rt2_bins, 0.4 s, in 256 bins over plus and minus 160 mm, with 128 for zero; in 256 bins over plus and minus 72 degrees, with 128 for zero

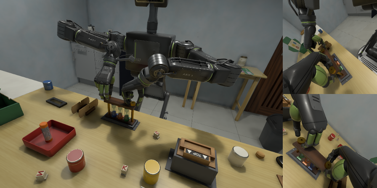R 423 -64 133, -1 -2 -100, 99 14 -1, 29, tips 15 24 125, 24 68 125, 6 68 125, -10 42 56, -22 42 51. L 427 70 135, -2 0 -100, 14 99 0, 27, tips 15 -26 124, 24 -70 125, 5 -66 125, -10 -41 57, -22 -42 51. Base. Camera 912 278 466, -83 -29 -48, -37 93 7

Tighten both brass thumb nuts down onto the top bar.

0 127 128 128 129 128 192 179 128 128 128 128 129 128 129 129 128 128 127 133 128 127 133 127 127 127 129 128 192 178 128 129 129 128 129 128 128 125 128 128 129 133 128 130 133 128 128 128
